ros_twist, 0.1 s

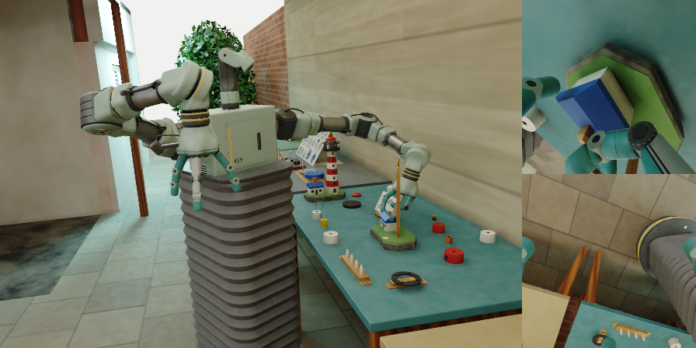R 473 -398 391, 0 0 -100, -78 63 0, 142, tips 0 -82 147, 71 41 147, -71 41 147. L 361 476 78, -21 -29 -93, 55 76 -36, 79, tips 0 -26 103, 50 -29 146, -50 -29 146. Base. Camera 1270 -850 643, -77 59 -23, 62 78 -7

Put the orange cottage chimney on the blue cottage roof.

right_twist: {linear: {x: 0.000, y: 0.000, z: 0.000}, angular: {x: 0.00, y: 0.00, z: 0.00}}
right_gripper: {position: 0.142}
right_thumb: {thumb_x: 0.000, thumb_y: 0.000, thumb_z: 0.000}
right_index: {index_x: 0.000, index_y: 0.000, index_z: 0.000}
right_middle: {middle_x: 0.000, middle_y: 0.000, middle_z: 0.000}
left_twist: {linear: {x: 0.000, y: 0.020, z: 0.185}, angular: {x: -0.01, y: 0.01, z: 0.04}}
left_gripper: {position: 0.079}
left_thumb: {thumb_x: 0.000, thumb_y: 0.000, thumb_z: 0.000}
left_index: {index_x: 0.000, index_y: 0.000, index_z: 0.000}
left_middle: {middle_x: 0.000, middle_y: 0.000, middle_z: 0.000}
cmd_vel: {linear: {x: 0.000, y: 0.000}, angular: {z: 0.00}}
